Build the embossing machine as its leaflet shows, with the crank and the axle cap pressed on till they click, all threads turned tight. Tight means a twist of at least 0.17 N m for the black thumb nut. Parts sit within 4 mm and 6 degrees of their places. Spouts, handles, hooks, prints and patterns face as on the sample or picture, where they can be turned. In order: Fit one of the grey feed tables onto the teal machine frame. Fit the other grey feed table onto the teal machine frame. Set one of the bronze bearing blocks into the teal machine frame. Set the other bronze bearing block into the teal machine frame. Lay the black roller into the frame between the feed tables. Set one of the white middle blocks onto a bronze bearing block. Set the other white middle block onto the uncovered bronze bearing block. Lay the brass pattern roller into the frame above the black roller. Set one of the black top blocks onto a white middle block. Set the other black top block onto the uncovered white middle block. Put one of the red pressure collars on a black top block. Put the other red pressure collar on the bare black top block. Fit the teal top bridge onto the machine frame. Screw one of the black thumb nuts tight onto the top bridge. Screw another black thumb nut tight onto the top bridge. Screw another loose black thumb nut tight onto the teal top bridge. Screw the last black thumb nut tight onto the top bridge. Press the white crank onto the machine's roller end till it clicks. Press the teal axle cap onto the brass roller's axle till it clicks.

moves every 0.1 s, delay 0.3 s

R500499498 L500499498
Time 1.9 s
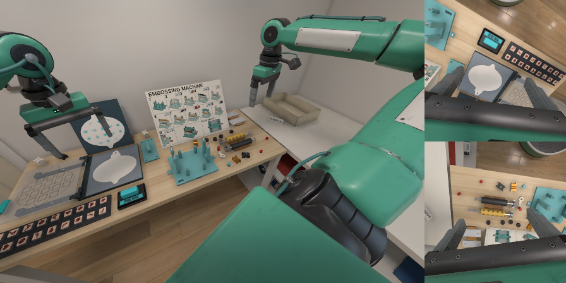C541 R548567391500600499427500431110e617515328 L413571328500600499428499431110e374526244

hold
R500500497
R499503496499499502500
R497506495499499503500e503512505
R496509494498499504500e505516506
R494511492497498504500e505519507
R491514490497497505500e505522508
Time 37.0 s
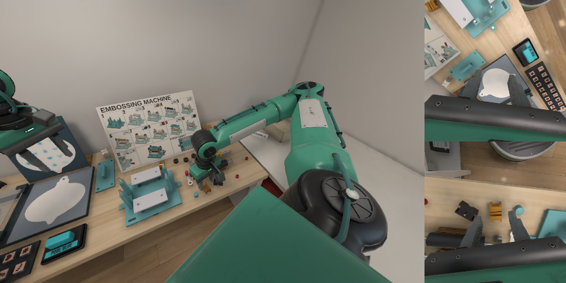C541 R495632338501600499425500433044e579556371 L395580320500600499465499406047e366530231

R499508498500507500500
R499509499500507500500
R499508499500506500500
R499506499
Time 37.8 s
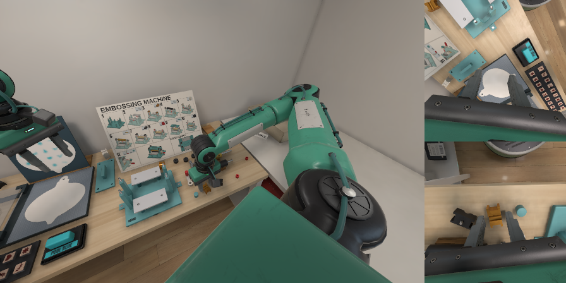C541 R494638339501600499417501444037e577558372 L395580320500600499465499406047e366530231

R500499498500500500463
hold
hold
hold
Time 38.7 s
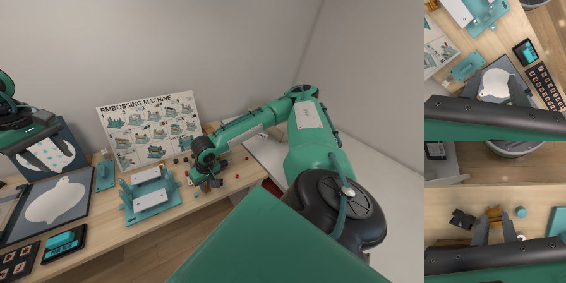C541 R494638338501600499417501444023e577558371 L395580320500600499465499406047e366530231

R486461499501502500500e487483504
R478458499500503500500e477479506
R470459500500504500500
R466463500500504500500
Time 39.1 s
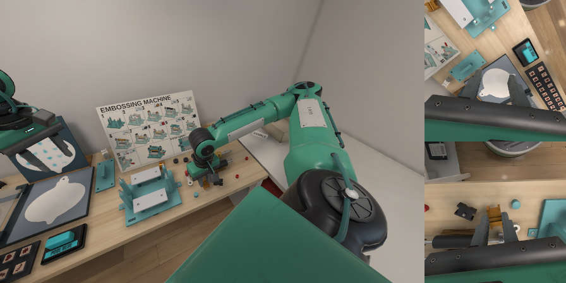C541 R490625339501600500416501445023e575555372 L395580320500600499465499406047e366530231

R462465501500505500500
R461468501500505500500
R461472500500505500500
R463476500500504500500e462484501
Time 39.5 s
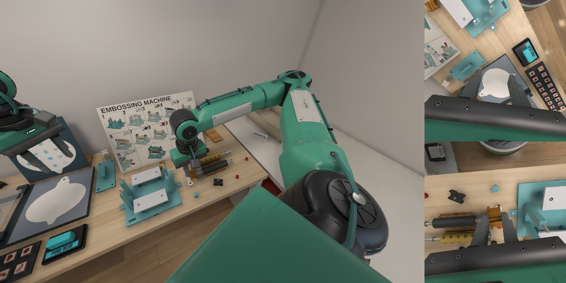C541 R477611339501600499413501450023e562546375 L395580320500600499465499406047e366530231

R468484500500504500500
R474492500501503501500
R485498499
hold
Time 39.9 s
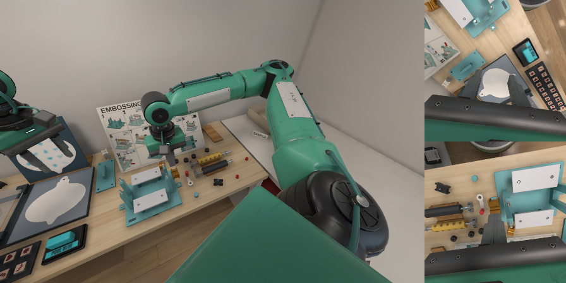C541 R462601340502600499410501456000e547540376 L395580320500600499465500406047e366530231

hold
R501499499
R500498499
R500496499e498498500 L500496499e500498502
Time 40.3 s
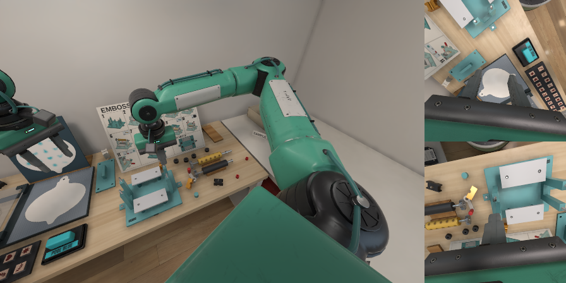C541 R458601340501600500410500457000e543539375 L395580320500600499465500406047e366530231

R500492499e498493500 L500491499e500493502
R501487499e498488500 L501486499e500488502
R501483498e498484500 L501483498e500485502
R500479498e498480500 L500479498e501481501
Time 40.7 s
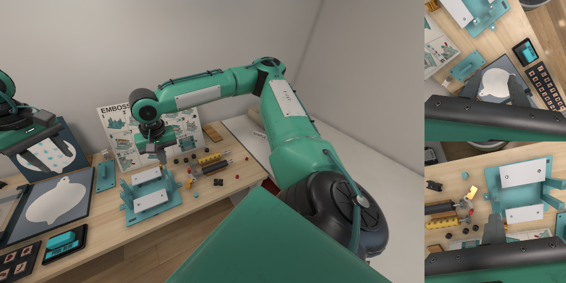C541 R458601340501600500410500457000e543540375 L395580320500600499465500406047e366531231

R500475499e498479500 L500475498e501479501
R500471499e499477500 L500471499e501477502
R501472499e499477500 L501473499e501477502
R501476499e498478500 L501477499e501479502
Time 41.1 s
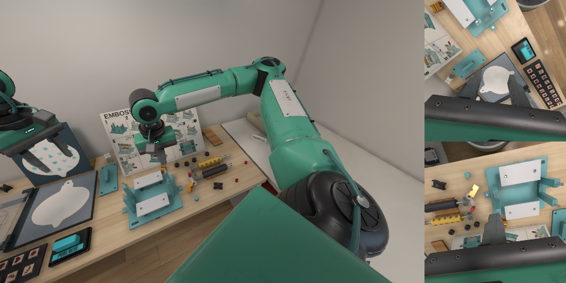C541 R458600340500600500410500457000e543539375 L395579320500600499465500406047e366530231

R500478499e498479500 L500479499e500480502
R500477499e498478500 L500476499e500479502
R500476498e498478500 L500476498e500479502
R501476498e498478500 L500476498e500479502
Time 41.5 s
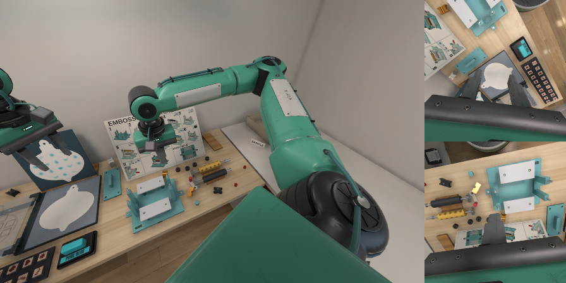C541 R458599340500600500410500457000e543539375 L395578320500600499465500406047e366529231

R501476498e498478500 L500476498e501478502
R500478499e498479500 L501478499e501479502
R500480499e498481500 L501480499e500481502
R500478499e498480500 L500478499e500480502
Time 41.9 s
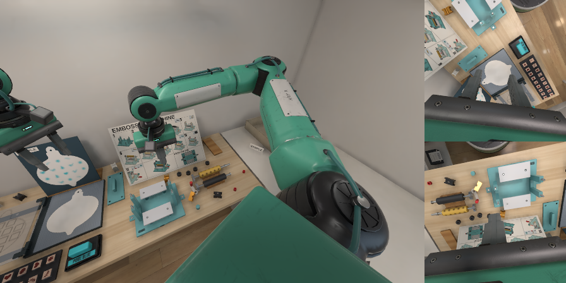C541 R458599340500600500410500457000e543539375 L395578320500600499465499406047e366530231

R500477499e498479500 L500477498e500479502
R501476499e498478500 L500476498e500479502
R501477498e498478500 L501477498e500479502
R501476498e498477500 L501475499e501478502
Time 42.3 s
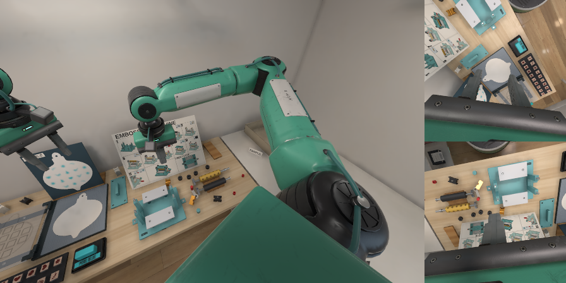C541 R458599340500600500410500457000e543540375 L395578320500600499465499406047e366530231

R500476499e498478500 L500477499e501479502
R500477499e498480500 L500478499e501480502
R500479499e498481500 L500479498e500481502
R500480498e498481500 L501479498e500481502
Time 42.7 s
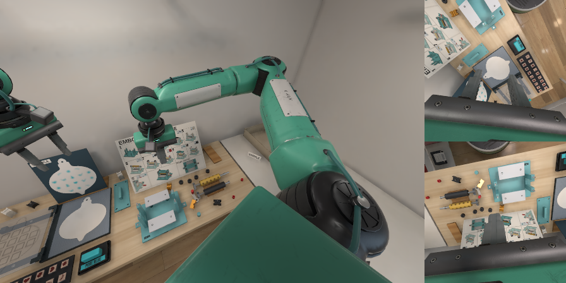C541 R458599340500600500410500457000e543538375 L395578320500600499465500406047e366529231

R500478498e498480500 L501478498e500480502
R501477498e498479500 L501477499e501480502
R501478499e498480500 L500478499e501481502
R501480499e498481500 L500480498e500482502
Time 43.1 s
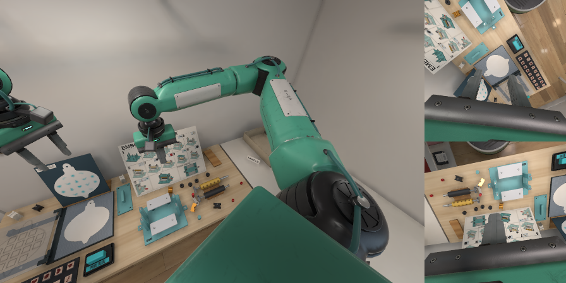C541 R458599339500600500410500457000e543540375 L395578320500600499465500406047e366530231

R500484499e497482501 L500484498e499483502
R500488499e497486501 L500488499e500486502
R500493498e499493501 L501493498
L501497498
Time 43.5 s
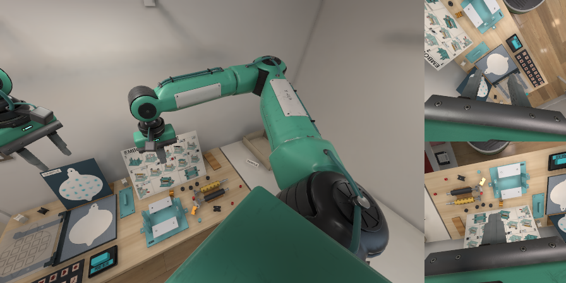C541 R458600340501600500410500457000e543540375 L395579320500600499465500406047e366531231

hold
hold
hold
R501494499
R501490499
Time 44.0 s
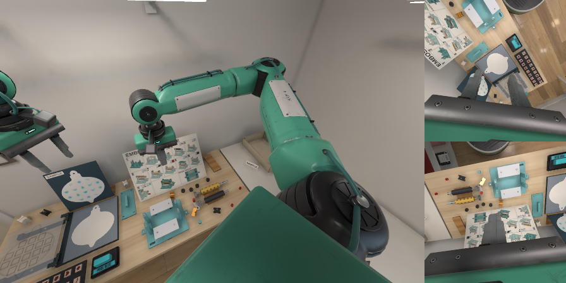C541 R458601339501600500410500457000e543539375 L395580320500600499465499406047e366530231

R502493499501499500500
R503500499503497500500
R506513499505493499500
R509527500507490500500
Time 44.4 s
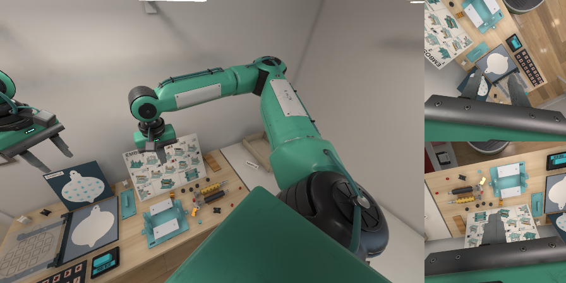C541 R458599340500600501410501456000e543538375 L395580320500600499465500406047e366530231

R511539501509488500500
R512545501511486501540e500515503
R513549500511485502540e499517502
R512549500511485502540
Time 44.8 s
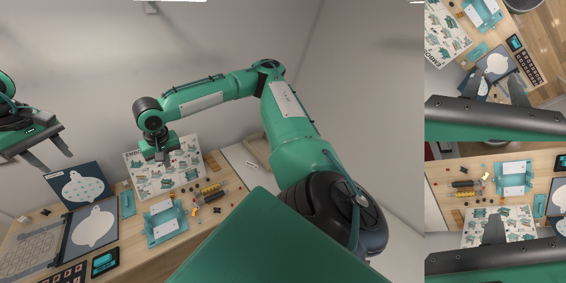C541 R462612340500599512418507443000e544542376 L395580320500600499465500406047e366530231

R511549500511485503533
R511548500511486504500
R511548500510486504500e501527501
R511548500510486505500e501527500 Le501501503
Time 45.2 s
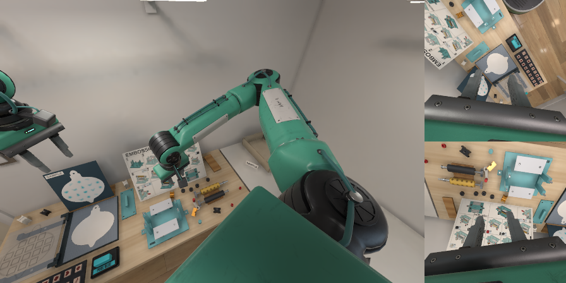C541 R466631341494596526430514430054e544551377 L395580320500600499465500406047e366530231

R510548499510485506500e504530499
R509547499510485506500
R509548500510485506500e514542495
R509547500509486507500e524546492
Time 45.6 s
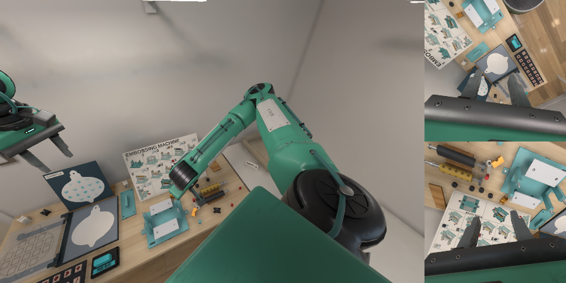C541 R471652342481591537445521419054e545563377 L395580320500600499465499406047e366530231

R510548500509486508500e527545489
R509547500509486508500e526541487
R508543499508487508500e523536486
R506539499506490507500
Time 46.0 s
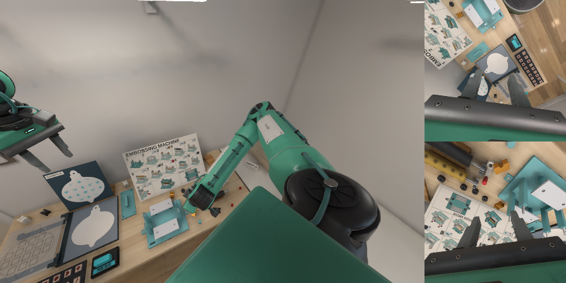C541 R476673342464583543461528412054e553581374 L395580320500600499465500406047e366530231

R504532499504493505500
R502523499502496503500
R501514499501498501500
R500507500
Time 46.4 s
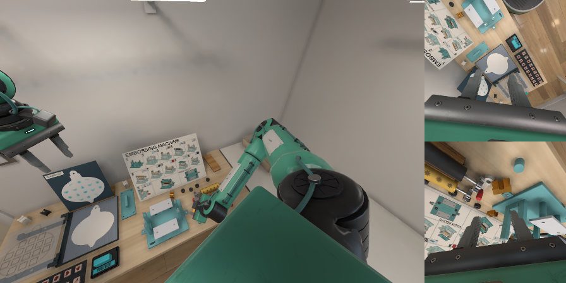C541 R478690342450575543472533410054e560594369 L395580320500600499465499406047e366530231

hold
R500500499
hold
hold
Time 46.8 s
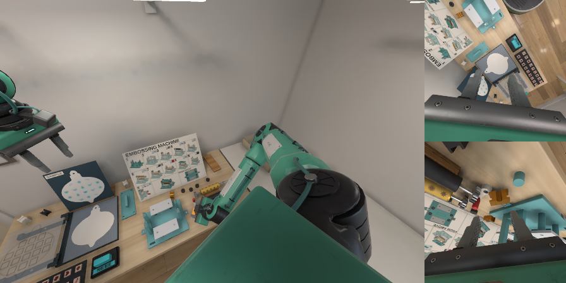C541 R479695342449575543473533410054e560596368 L395580320500600499465499406047e366530231

hold
R499504498501500500496
R499510497501501501500
R498515497e489511497
R498516498500501500500e488510497
R499516501500501500500e491509497
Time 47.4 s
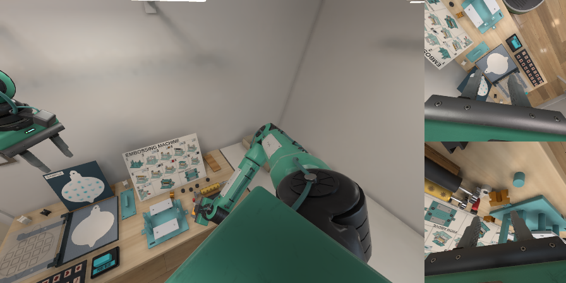C541 R479696342449574543473534410050e559598368 L395580320500600499465499406047e366530231

R501514502
R502509502
R502505501
R501502500
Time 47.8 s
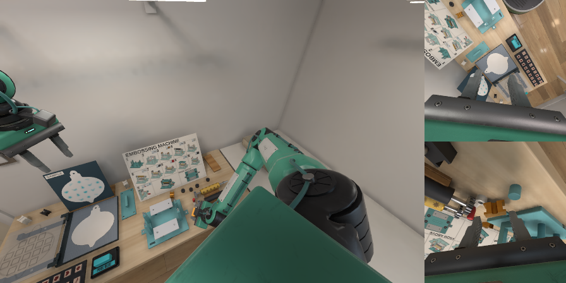C541 R478704342449574544471534410050e556602367 L395580320500600499465499406047e366530231

hold
hold
R500499499501500500460
R500499499501500500460
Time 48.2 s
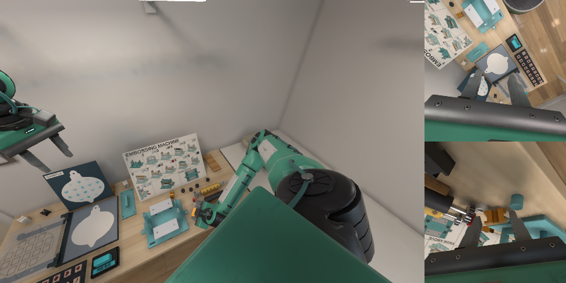C541 R479705343449574544472534410050e556603366 L395580320500600499465500406047e366530231

R500499499500500500460
R500499499500500500490
R500496499500500499490
R500490498499499498490
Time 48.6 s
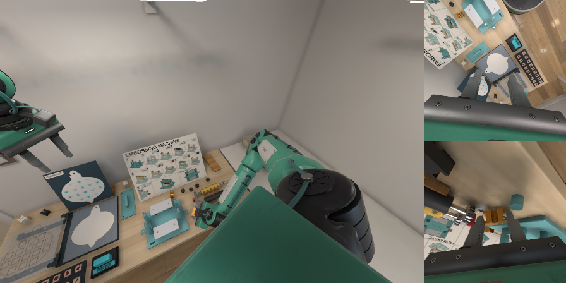C541 R478705343449574545472534411039e556603366 L395580320500600499465499406047e366530231

R501479498498498496500e508486505
R502467497497496493500e515478507
R503459497496494490500e511468511
R505458496495492486500e503461514
R506464495495491484500e495462513
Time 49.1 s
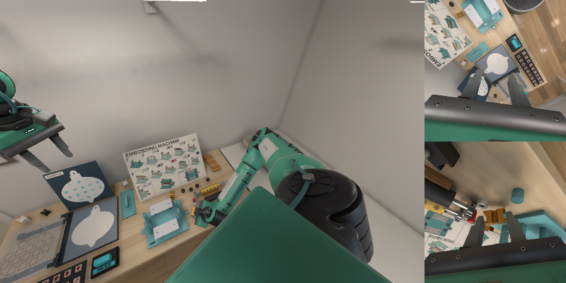C541 R479698342453578541476533409039e559597368 L395580320500600499465499406047e366530231

R506472494496491483500e495472509
R507480494496491483500e494482505
R508488494497492482500
R508493494497492482500
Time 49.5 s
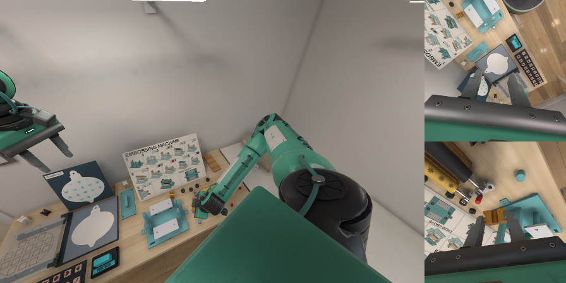C541 R481683341467589530494530405039e560583373 L395580320500600499465499406047e366530231

R508498495498491482500
R508502495499491483500e479500502
R509505495500491482500e479506501
R510507495500492482500
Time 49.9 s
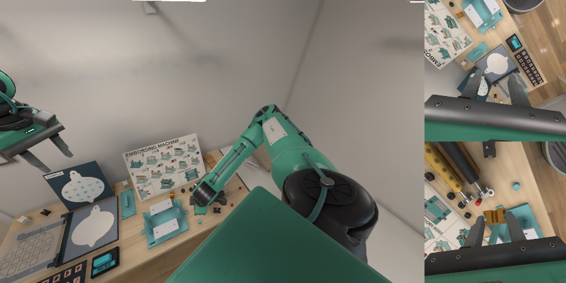C541 R484679339488597522513524404039e553577375 L395580320500600499465499406047e366530231

R509507496501492483500
R509507496502492483500
R509507496502491482500
R509507496503491482500
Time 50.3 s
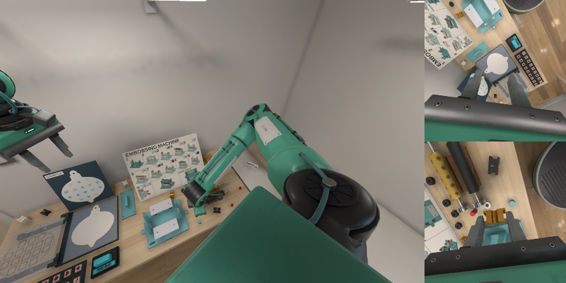C541 R487682337507597521529518406039e543579375 L395580320500600499465499406047e366530231

R508506497504492483500e470514493
R508506497505492483500e475519492
R509507497505491483500e475518491
R508509498506491484500e468516488
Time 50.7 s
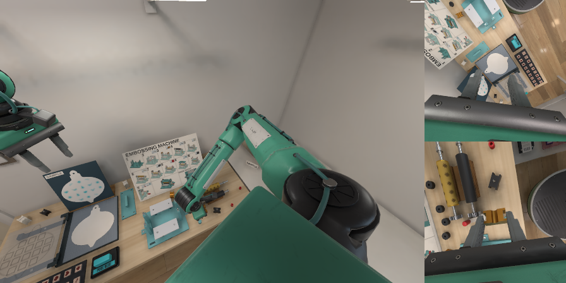C541 R491685336529592527544512411039e530582373 L395580320500600499465499406047e366530231

R507512498507491484500
R506517498507492484500
R505520499507493485500
R503522500506493488500
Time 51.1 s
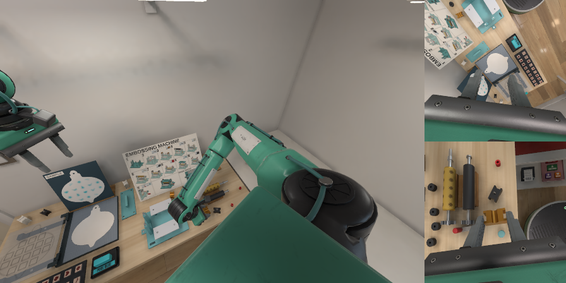C541 R494689336546580538558506418039e517590369 L395580320500600499465499406047e366530231

R502521500505494491500
R501517500504496494500
R501510500502498497500
R501505500501499499500
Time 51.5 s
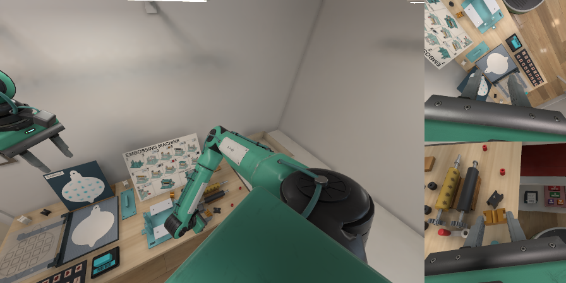C541 R496699336556565551567500426039e507600361 L395580320500600499465500406047e366530231

R501501499
hold
hold
hold
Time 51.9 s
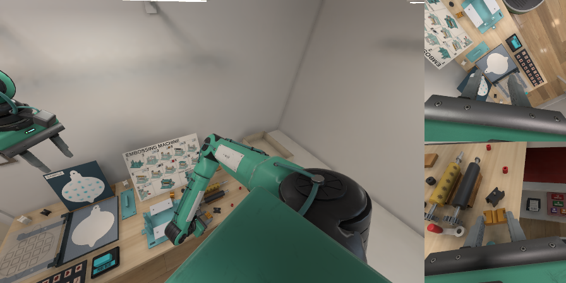C541 R497702336557562554569500427039e505603359 L395580320500600499465500406047e366530231

R500504500
R500509500
R500510500
R500508500
R501507499
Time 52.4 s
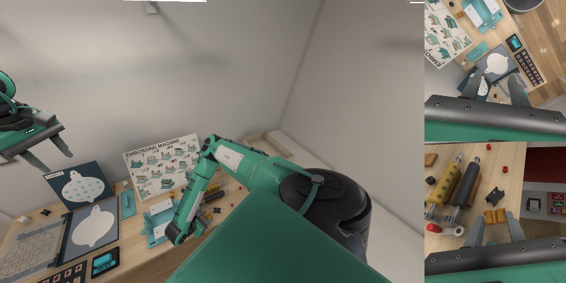C541 R496704336557562554569500427039e505604358 L395580320500600499465500406047e366530231

R501505499
R500502499
hold
hold
